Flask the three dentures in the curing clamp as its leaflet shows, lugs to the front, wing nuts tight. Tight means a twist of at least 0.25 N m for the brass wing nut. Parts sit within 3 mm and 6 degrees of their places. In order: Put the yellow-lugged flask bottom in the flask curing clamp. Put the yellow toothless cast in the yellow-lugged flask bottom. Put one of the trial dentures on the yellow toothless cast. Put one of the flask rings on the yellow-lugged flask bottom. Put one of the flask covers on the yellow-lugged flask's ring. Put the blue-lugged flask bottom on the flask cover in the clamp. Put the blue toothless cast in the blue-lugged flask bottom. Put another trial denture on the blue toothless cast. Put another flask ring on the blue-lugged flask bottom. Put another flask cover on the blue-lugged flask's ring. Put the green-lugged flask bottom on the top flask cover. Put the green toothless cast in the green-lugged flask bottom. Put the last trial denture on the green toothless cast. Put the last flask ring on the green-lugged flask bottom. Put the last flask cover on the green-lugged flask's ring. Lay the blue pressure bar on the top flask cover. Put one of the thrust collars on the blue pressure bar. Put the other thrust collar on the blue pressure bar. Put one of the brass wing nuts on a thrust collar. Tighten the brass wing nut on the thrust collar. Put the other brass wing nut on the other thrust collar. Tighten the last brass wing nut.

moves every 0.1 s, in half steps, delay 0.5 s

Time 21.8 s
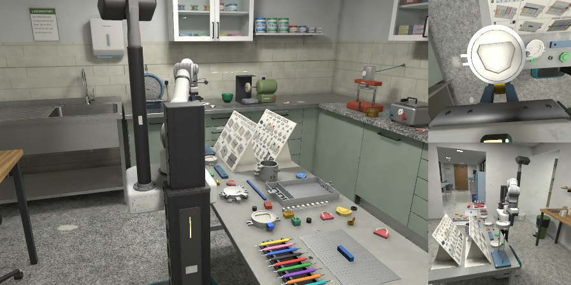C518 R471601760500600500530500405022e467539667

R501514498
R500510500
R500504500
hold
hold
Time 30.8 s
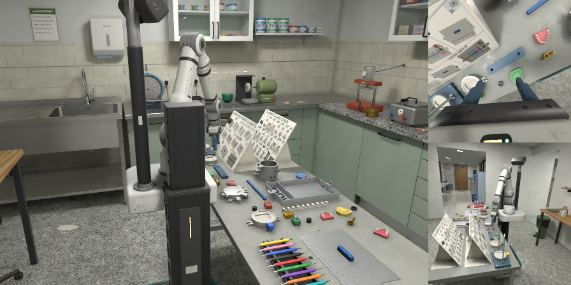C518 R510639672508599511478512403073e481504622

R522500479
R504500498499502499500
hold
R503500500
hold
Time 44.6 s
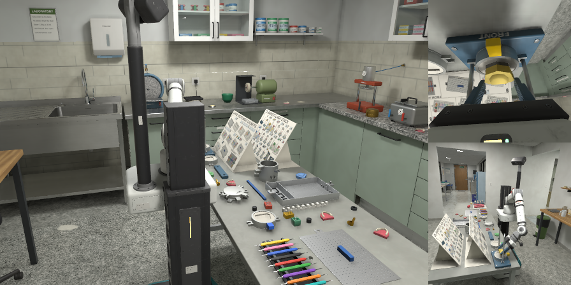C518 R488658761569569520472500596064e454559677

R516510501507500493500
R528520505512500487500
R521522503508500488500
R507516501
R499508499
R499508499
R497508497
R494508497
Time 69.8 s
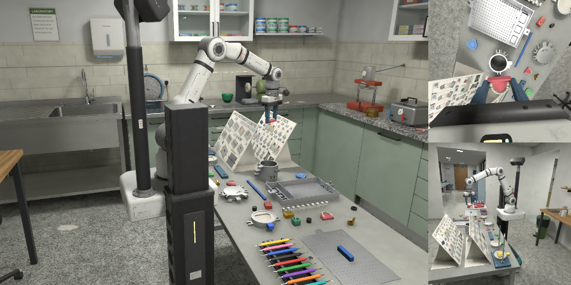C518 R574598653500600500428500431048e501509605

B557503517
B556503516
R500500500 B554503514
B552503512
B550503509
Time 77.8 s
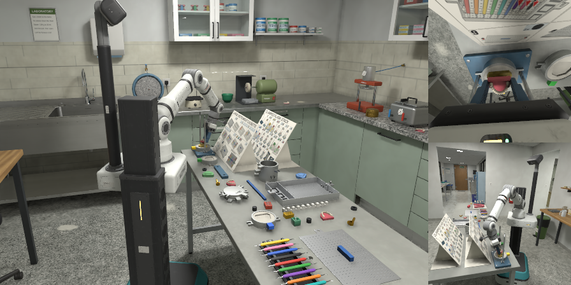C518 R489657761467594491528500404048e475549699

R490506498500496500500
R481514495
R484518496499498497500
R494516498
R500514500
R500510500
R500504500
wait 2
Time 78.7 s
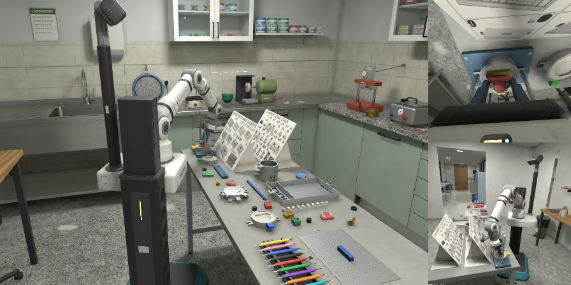C518 R487660761468594490529500404048e474550699

R500502500
R500506500
hold
hold
hold
R500504500
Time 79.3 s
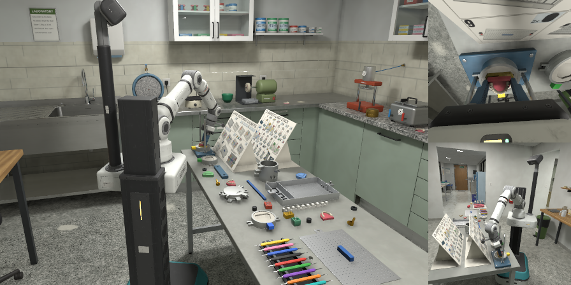C518 R487662761468594490529500404048e474551700

R500502500500500500514
hold
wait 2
R500496500
R504476501
R511454500500498500500
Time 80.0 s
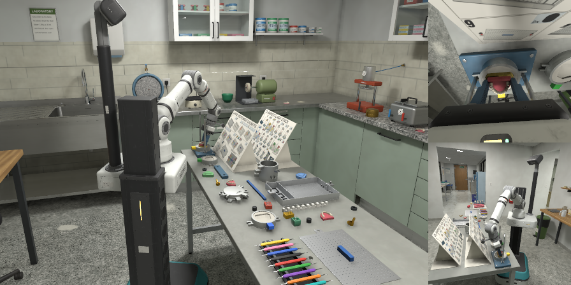C518 R487662761468594490529500404050e474551700

R524436492501496498500
R537432480504494495538
R552434464505492493500
R559438443505492493500
R568442427505492493500
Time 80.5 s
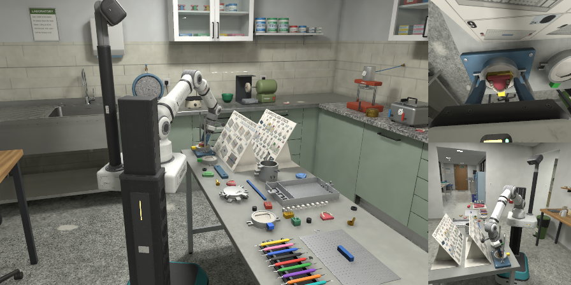C518 R487659761468594490530500404062e474550700

R571446413505490493500
R574454404503490492500
R574460399503490492500
R572464397503490492500
R571468394503490492500
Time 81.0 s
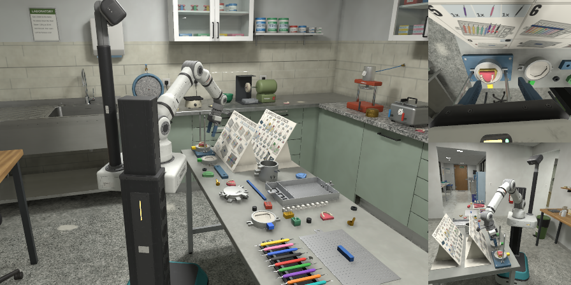C518 R500642752473596492535502407086e476538690

R569474393503490492500
R568478391503490492500
R568482391503490492500
R567486388503490492500
R566492390503490492500
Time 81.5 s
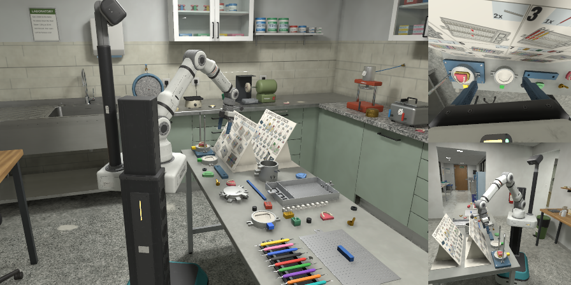C518 R520631726480598494544504410100e480524673

R566498392501492492500
R564504391501492492500
R562508391501492492500
R562516391502492494500
R561524393502492494500
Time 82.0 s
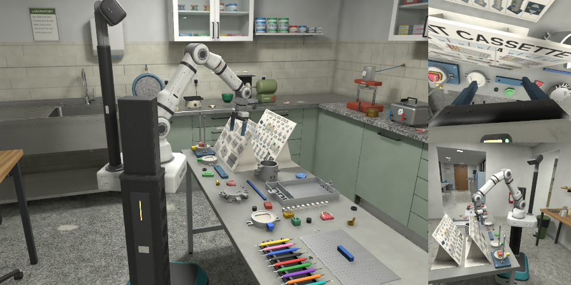C518 R538626696487599497552504415100e484516656

R560540396501492492500
R553554402501492492500
R542570420500494494500
R532578443500494494500
R517566470
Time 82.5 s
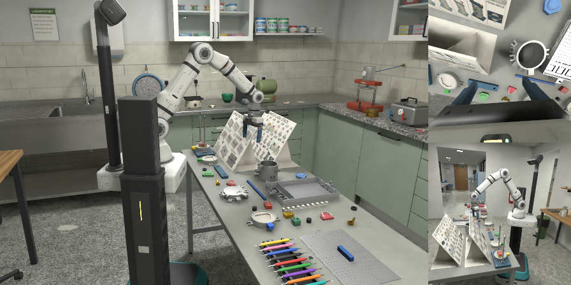C518 R555629667493600499559503419100e490514642

R506546489
R503524499501498498500
R500508500
hold
hold
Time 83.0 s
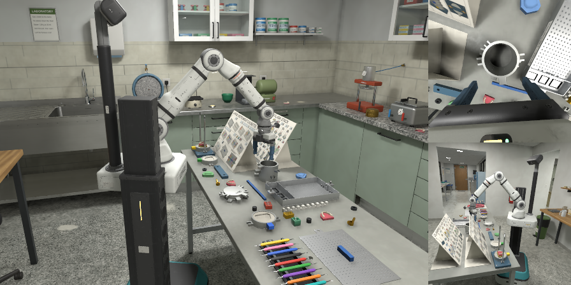C518 R567645646499600500564501423100e502521633

hold
R487514489500502500460
R473526480500502500460
R480536484500500500460
R493540495500500500460
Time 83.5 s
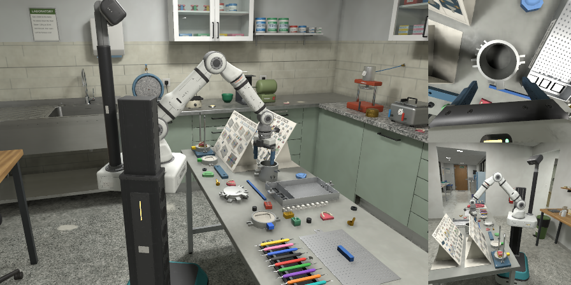C518 R568650646500600500565500424100e505524633

R501538503500500500460
R501526503500500500460
R500512500500500500467
hold
hold
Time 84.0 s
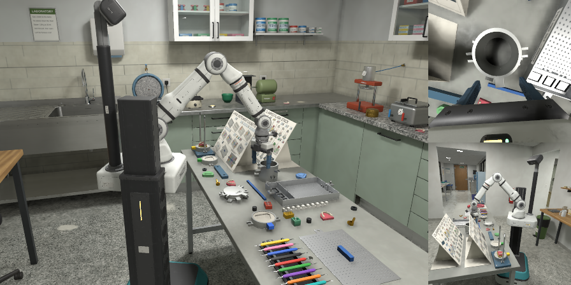C518 R564656643500600500564500423082e506525632

R500498500500500500460
R500498500500500500460
R500500500500500500465
hold
hold
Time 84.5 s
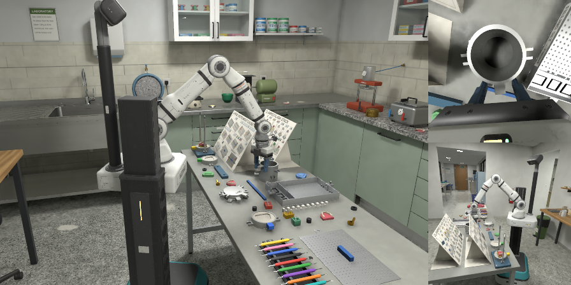C518 R564660643500600500564500423049e509528633

hold
hold
hold
R500478500
R499454502
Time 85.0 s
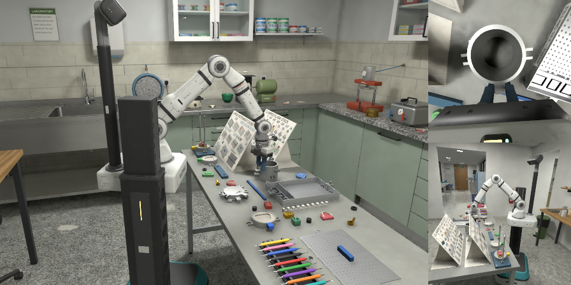C518 R564660643500600500564500423022e509528633

R490438503
R477434504500502500500
R454430515500506500500
R431426526500508500500
R413426538500508500500
R409430550500510500500
R413436557500510500500
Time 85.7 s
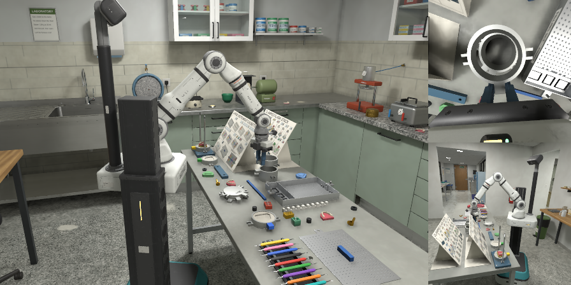C518 R563651643500600500564500423022e504524632

R418440561502508501500
R419444568502508501500
R418448576502510501500
R419452585500510500500
R422454589502510501500
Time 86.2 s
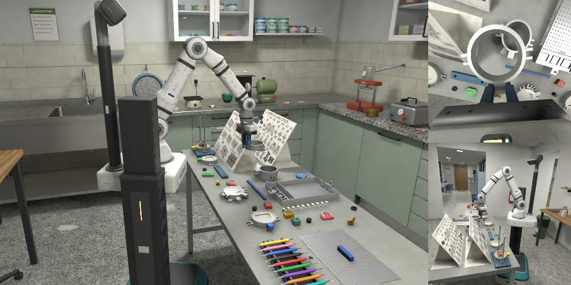C518 R543632653500600500558499418022e483508633

R425458594501508503500
R428462597501508503500
R430466602502510501500
R433470607502510501500
R436472609502508501500
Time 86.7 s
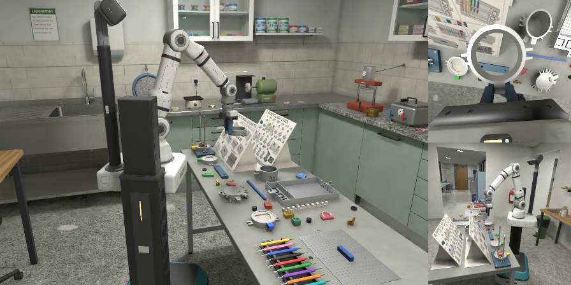C518 R521618672501600499551499414022e462500634

R439476612502508501500
R443480613502510501500
R447484615502510501500
R452486612502508501500
R455490611502508501500
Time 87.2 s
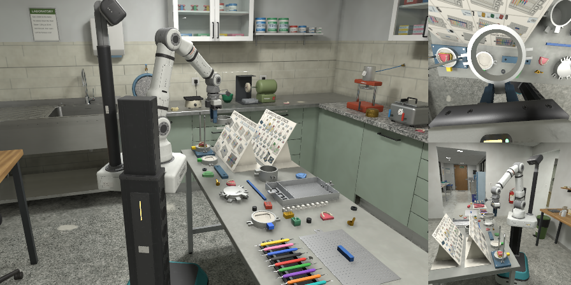C518 R501609698500600499543499410022e453499638

R456492612503510499500
R460496613503508499500
R464498608502508501500
R470502598500508500500
R481502570
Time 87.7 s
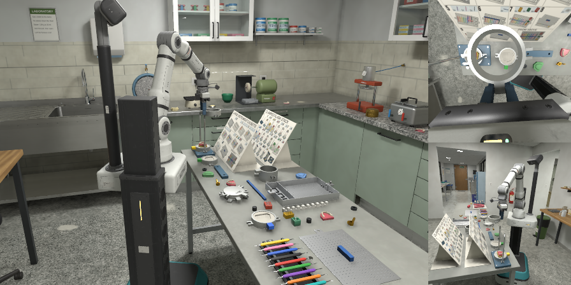C518 R487604727500600499536500407022e452502651

R489502541502502501500
R496500518
R499500508
R498500506501500498500
hold
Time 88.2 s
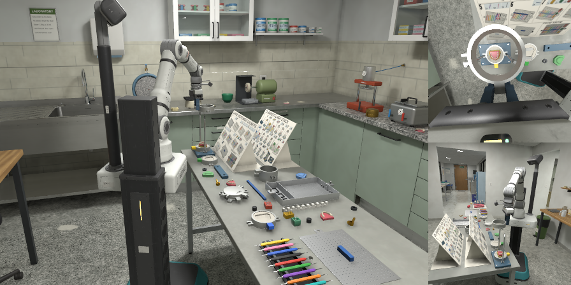C518 R477604754500600499529499404022e452511670

hold
hold
hold
hold
hold
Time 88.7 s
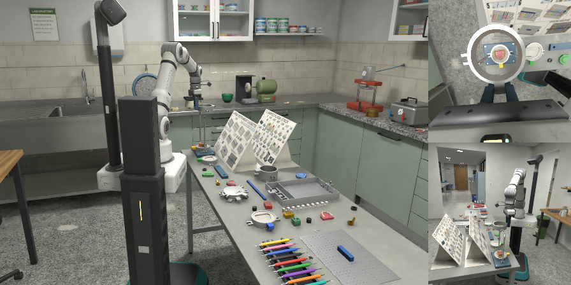C518 R476604759500600500528500404022e452514675

R489506494
R479512488
R475514487
R480514490
R491514497
R498514499
R501514498
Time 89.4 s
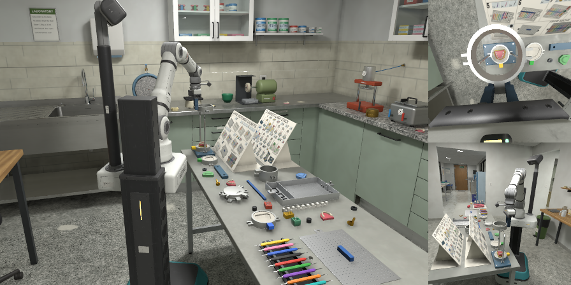C518 R475605758500600500528500404022e451514675

R501512498
R500508500
hold
hold
hold
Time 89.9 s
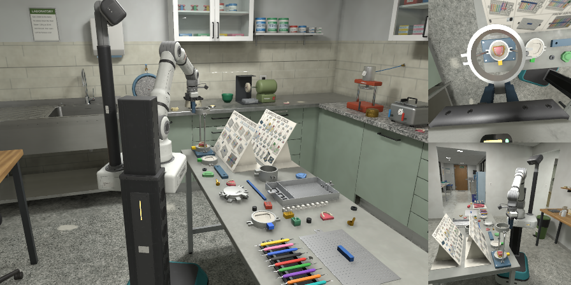C518 R471609756500600500528500404022e450513674

hold
R498520499
R498542499
R500558500
R500560500
R501560498
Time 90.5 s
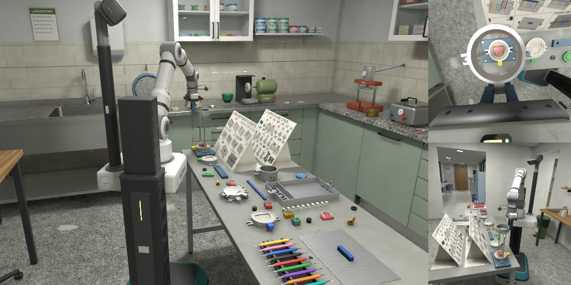C518 R471611756500600500528500404022e450514675

R500558500
R500560500
R498560499
R499550497
R501536498
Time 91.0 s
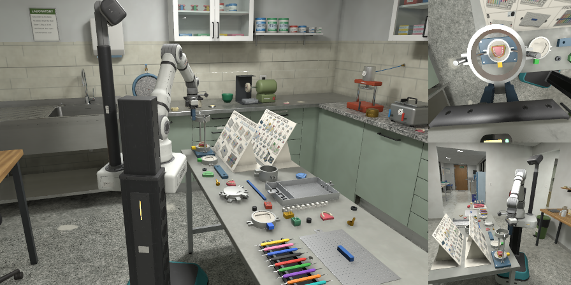C518 R471622756500600500528500404022e451517679

R501516498
R500504500
hold
hold
hold
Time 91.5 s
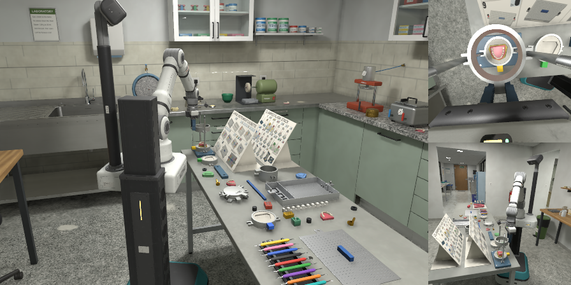C518 R471638756500600500528500404022e453522685

R500524500
R500554500
R500576500
R500580500
R501568498
R503550499
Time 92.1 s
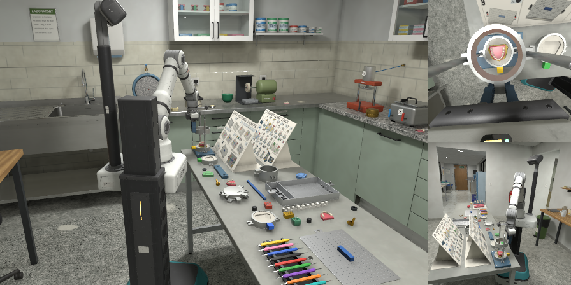C518 R471641756500600500528500404022e453524686

R500530500
R500518500
hold
hold
hold
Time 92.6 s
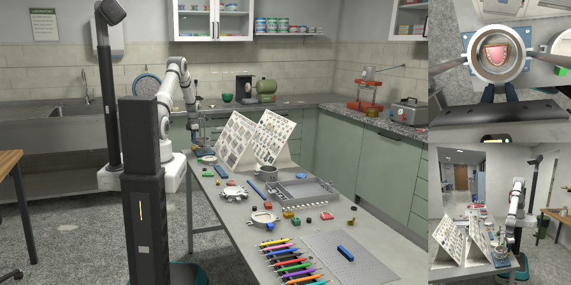C518 R471660756500600500528500404022e455533695

hold
R500500500500500500514
hold
hold
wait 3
R500496500
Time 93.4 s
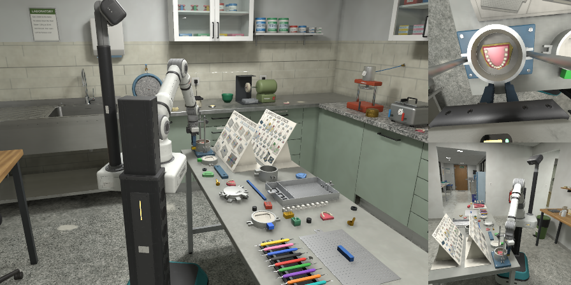C518 R471663756500600500528500404022e456536697

R500476500
R501454496500498500540
R499450480500492500540
R496460458500482500540
R504472427500472500540
R515480403498464499540
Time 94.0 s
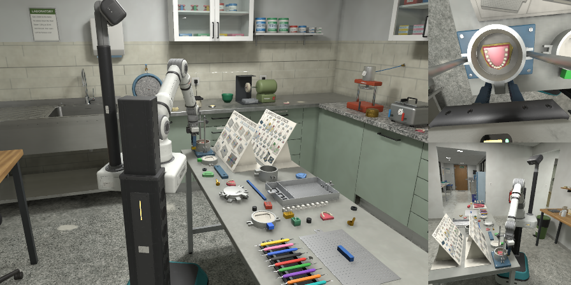C518 R471663756500600500528500404036e456535697

R527488386498460499537
R534492380500456500500
R538496375500454500500
R540498374498454499500
R543502377498454499500
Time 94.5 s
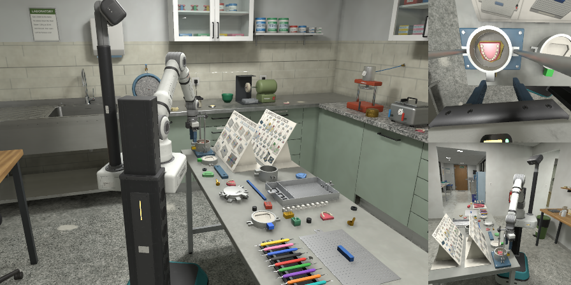C518 R471653748500600500540500408063e455525688

R545502378498452499500
R548502377498452499500
R550504378498454499500
R551506378498454499500
R551506378498452499500
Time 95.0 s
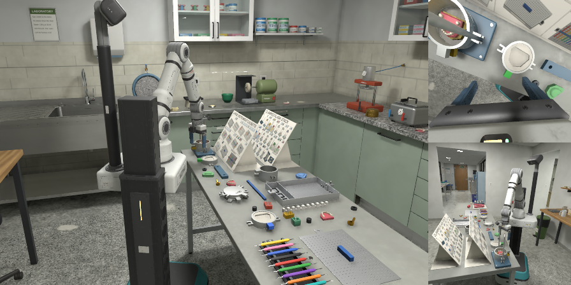C518 R481651716500600501573500432100e460514671

R552506376498452499500
R554508377498452499500
R555508380498452499500
R555508380496452499500
R555510380496452499500
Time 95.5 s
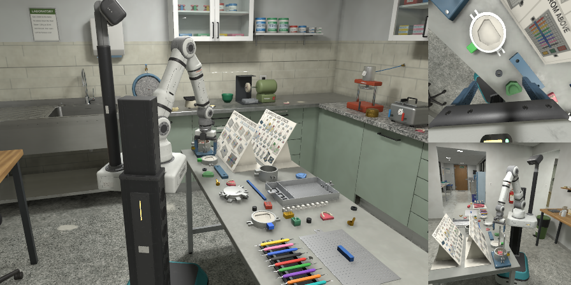C518 R494652683500600501595500469100e469508655

R558510378498452499500
R560510379498452499500
R558512378498452499500
R560512379498452499500
R559514381498452499500
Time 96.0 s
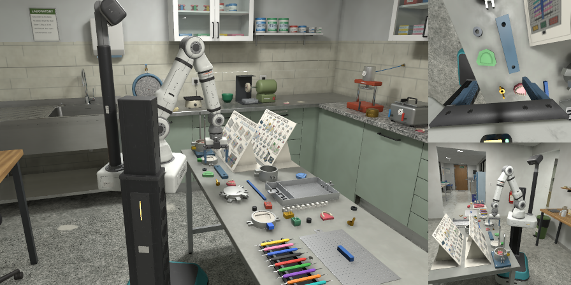C518 R508654651499600501599500514100e480508638

R556514389499454497500
R549514401498460499500
R538512427498470499500
R526510454498480499500
R512504479
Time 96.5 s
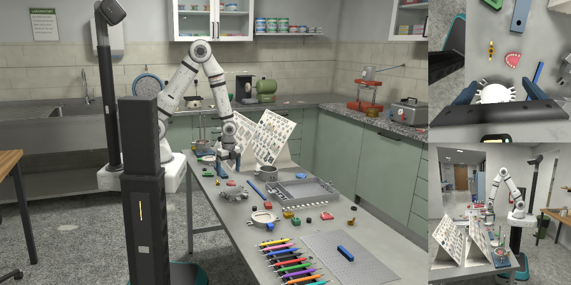C518 R523657619499600501583500556100e491512619

R505502493
R503500499498500499500
R502500501
hold
hold
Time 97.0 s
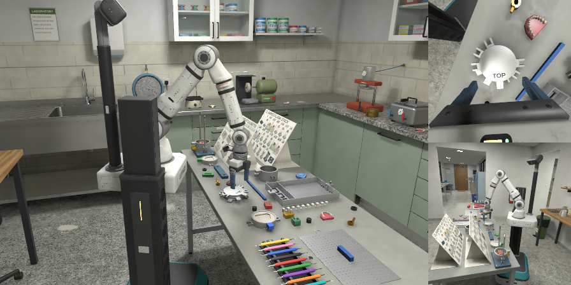C518 R534660597500600501561500579100e497517605

hold
R509518493500502500460
R519534488500502500460
R525544486500502500460
R519542488500502500460
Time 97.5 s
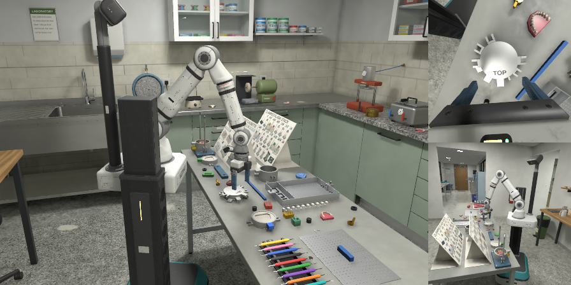C518 R534660596500600500560500580100e497517605

R511532493500502500460
R503522497500500500460
R500510500500500500464
hold
R500500500
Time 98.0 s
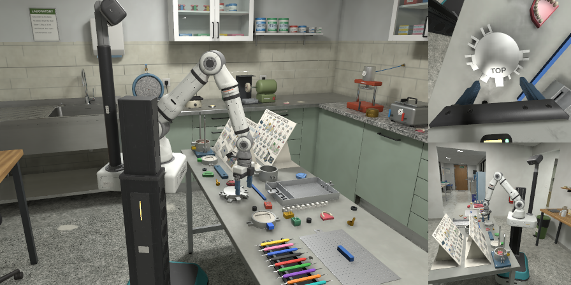C518 R538668594500600500561500579084e503522603

R500500500501500498460
R500500500500500500460
R500498500500500500460
R500500500500500500467
R500500500
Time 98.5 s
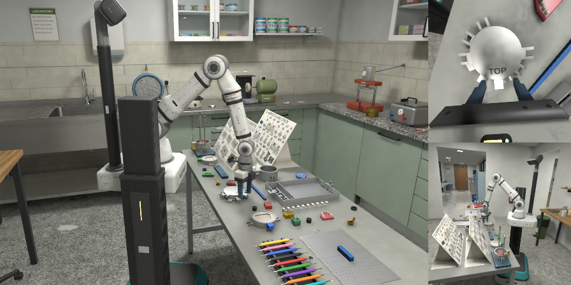C518 R539672594499600500562500579056e507527602

hold
hold
hold
R500476500
R499450502
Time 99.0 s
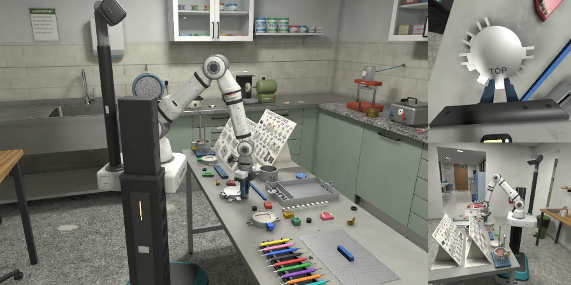C518 R539672594500600500562500579022e507527602

R495438513500506500500
R490438528500514500500
R479434556500526500500
R469428583502536501500
R461426599502542501500
R459428604501544503500
R460432609501544503500
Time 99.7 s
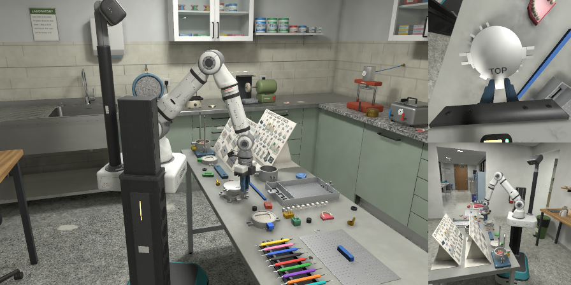C518 R539663595500600500563500578022e501521604

R459434611502544501500
R458436613502544501500
R458438614502544501500
R457444616504544501500
R456446618504546501500
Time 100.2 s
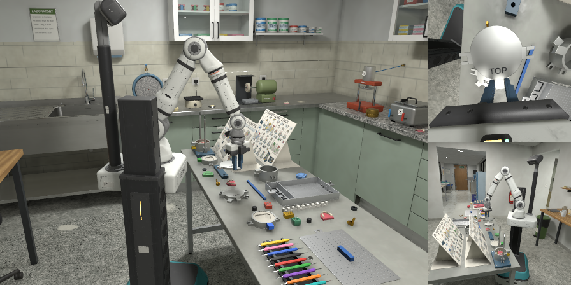C518 R530645616501600499585500553022e482507618

R456448618504546501500
R456450620502544501500
R456454620502544501500
R455456622504544501500
R454460624504544501500
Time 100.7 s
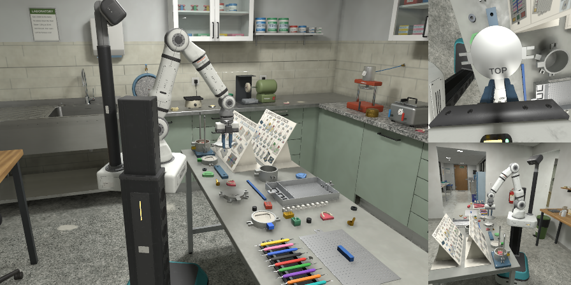C518 R519629645501600499599499515022e462499627

R456464624504546501500
R455466626504546501500
R455468626502544501500
R454474624502542501500
R457478623504542501500
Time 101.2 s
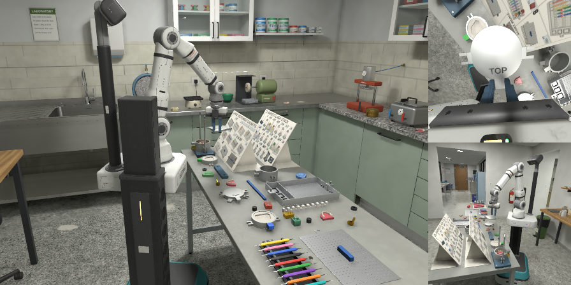C518 R506616677501600499596499474022e452497632

R458482619504542500500
R457484616503540499500
R456488620502542501500
R456494624502542501500
R458500619503540499500
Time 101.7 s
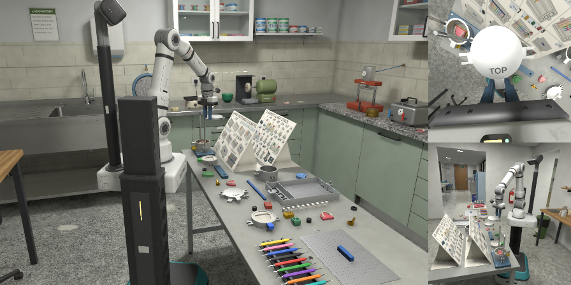C518 R494607709500600499578499437022e451500643

R461502605503536499500
R473504573502526501500
R486506544502516501500
R494504521503508499500
R497500509503504499500
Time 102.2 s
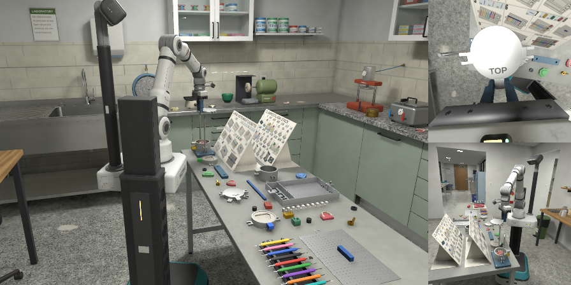C518 R482604740500600499548499412022e452507662

R499500504
hold
R500498500
hold
hold
